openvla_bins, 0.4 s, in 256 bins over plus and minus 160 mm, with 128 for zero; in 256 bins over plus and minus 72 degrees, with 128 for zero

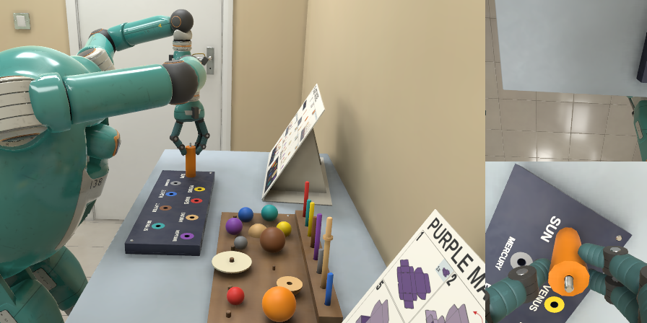R -154 -35 1359, -3 95 32, 84 -15 52, 20, tips 0 -19 144, 12 18 146, -12 20 146. L -193 -211 1516, -3 95 32, -1 32 -95, 126, tips 0 75 145, 12 -74 147, -12 -74 147. Base. Camera 508, 3 -95 -32

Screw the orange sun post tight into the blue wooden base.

128 128 129 126 206 155 11 128 128 128 128 128 128 128 128 128 128 128 128 128 128 128 255 128 128 128 128 128 128 128 128 128 128 128 128
